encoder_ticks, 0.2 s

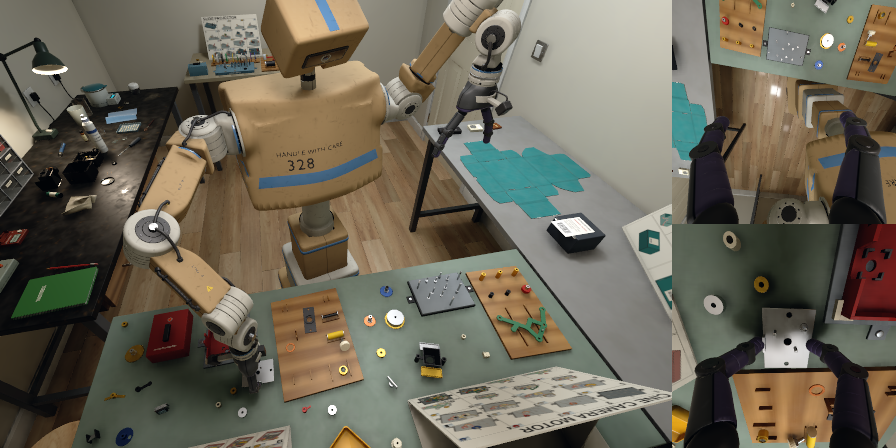R joints 84 34 -117 76 -58 2 -34, 425 -330 29, 0 0 -100, -98 22 0, 48, tips 0 -31 145, 0 34 147. L joints 165 28 -129 106 -84 61 -122, 298 281 478, 0 0 -100, 0 -100 0, 126, tips 0 75 146, 0 -74 147. Torso joints 587. Base. Camera 791 -257 888, -65 27 -71, 40 92 -1
3003,2433,712,2908,1384,2069,1665,48,0,-31,145,0,34,147,3928,2367,584,3253,1092,2738,656,126,0,75,146,0,-74,147,587,0,0,2048

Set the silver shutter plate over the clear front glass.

3032,2441,707,2935,1368,2078,1679,33,0,-10,139,0,-2,134,3926,2369,585,3255,1094,2736,659,126,0,75,146,0,-74,147,588,0,0,2048
